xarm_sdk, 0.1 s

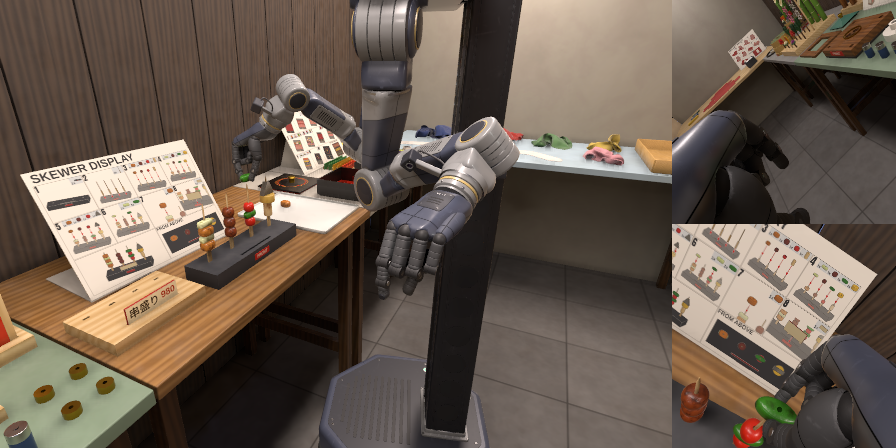R 436 13 208, 7 18 -98, 96 -26 2, 7, tips 15 30 125, 15 61 126, 7 44 66, -10 42 59, -22 40 54. L 39 499 212, 20 28 -94, -54 -77 -34, 25, tips 15 -19 124, 15 -75 126, 6 -44 74, -10 -41 66, -21 -39 59. Base. Camera 40 967 497, 16 -91 -39, -99 -17 -1
right.set_servo_cartesian([436.4, 12.8, 208.2, 179.0, -11.1, 74.9])
right.set_gripper_position(62)
right.move_thumb(15.3, 30.2, 124.9)
right.move_index(15.4, 60.9, 125.8)
right.move_middle(6.7, 43.7, 66.0)
right.move_ring(-9.8, 41.6, 59.1)
right.move_little(-21.7, 40.3, 53.7)
left.set_servo_cartesian([39.3, 499.4, 212.0, -159.9, 0.1, -34.9])
left.set_gripper_position(226)
left.move_thumb(15.0, -18.7, 124.2)
left.move_index(15.1, -74.8, 125.6)
left.move_middle(6.2, -43.6, 73.9)
left.move_ring(-9.7, -40.6, 65.7)
left.move_little(-21.0, -38.8, 59.3)
base.move(0.0, 0.0, 0.0)

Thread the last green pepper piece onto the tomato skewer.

right.set_servo_cartesian([437.0, 12.6, 202.2, 179.0, -11.1, 74.9])
right.set_gripper_position(0)
right.move_thumb(15.6, 36.9, 123.0)
right.move_index(16.2, 54.6, 124.0)
right.move_middle(6.6, 43.7, 66.2)
right.move_ring(-9.9, 41.8, 58.4)
right.move_little(-21.2, 40.7, 53.4)
left.set_servo_cartesian([39.2, 499.4, 211.9, -159.8, 0.1, -34.9])
left.set_gripper_position(229)
left.move_index(15.1, -75.0, 125.6)
left.move_middle(6.2, -43.7, 74.1)
left.move_ring(-9.8, -40.6, 65.8)
left.move_little(-20.7, -38.8, 59.3)
base.move(-0.1, 0.0, 0.0)
